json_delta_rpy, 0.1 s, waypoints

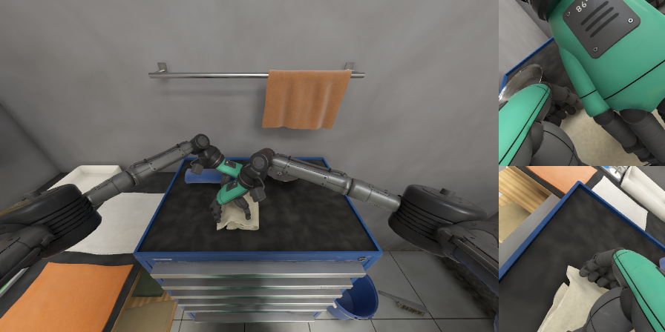R 414 52 134, -8 -8 -99, 0 100 -8, 78, tips 15 0 125, 21 92 125, 4 93 125, -12 93 122, -27 93 108. L 517 39 133, -8 -8 -99, 1 100 -9, 84, tips 16 4 124, 21 -94 126, 4 -96 125, -12 -96 122, -27 -91 108. Base. Head 0 36. Camera 99 0 580, 79 0 -61, 0 -100 0

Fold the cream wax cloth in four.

{"right": {"position": {"x": -0.4, "y": -0.6, "z": -2.3}, "rotation": {"roll": -0.3, "pitch": 0.5, "yaw": 0.0}, "grip": 0.79, "thumb": {"thumb_x": 0.2, "thumb_y": 1.8, "thumb_z": 0.2}, "index": {"index_x": 0.0, "index_y": -0.6, "index_z": -0.7}, "middle": {"middle_x": 0.1, "middle_y": 0.3, "middle_z": 0.2}, "ring": {"ring_x": -0.2, "ring_y": -3.2, "ring_z": 0.0}, "little": {"little_x": -0.1, "little_y": -1.8, "little_z": 1.1}}, "left": {"position": {"x": 0.2, "y": 0.1, "z": -1.4}, "rotation": {"roll": -0.1, "pitch": 0.1, "yaw": 0.5}, "grip": 0.81, "thumb": {"thumb_x": -0.1, "thumb_y": -4.5, "thumb_z": 0.1}, "index": {"index_x": -0.1, "index_y": 1.7, "index_z": 0.1}, "middle": {"middle_x": 0.0, "middle_y": 3.0, "middle_z": 0.0}, "ring": {"ring_x": 0.0, "ring_y": 3.1, "ring_z": 0.0}, "little": {"little_x": -0.7, "little_y": -2.9, "little_z": -1.3}}, "base": {"forward": -0.6, "left": 0.0, "turn_left": 0.0}, "head": {"pan": -0.1, "tilt": 0.0}}
